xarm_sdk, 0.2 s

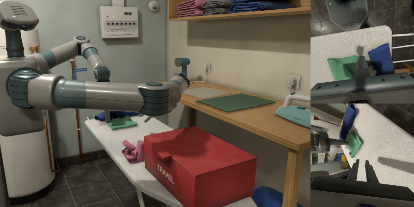R 575 -96 964, -41 58 -70, 41 -57 -71, 24. L 465 151 893, 5 -4 -100, 0 100 -4, 0. Base. Camera 38 -1261 1369, 44 86 -25, 89 -46 -2
right.set_servo_cartesian([574.8, -96.1, 963.6, -134.8, -0.1, 35.5])
right.set_gripper_position(159)
left.set_servo_cartesian([464.6, 151.2, 893.4, -177.8, 2.8, 179.9])
left.set_gripper_position(0)
base.move(0.0, 0.0, 0.0)

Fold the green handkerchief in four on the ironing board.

left.set_servo_cartesian([465.0, 150.2, 896.6, -178.2, 3.1, 179.9])
left.set_gripper_position(100)
base.move(0.0, 0.1, 0.0)
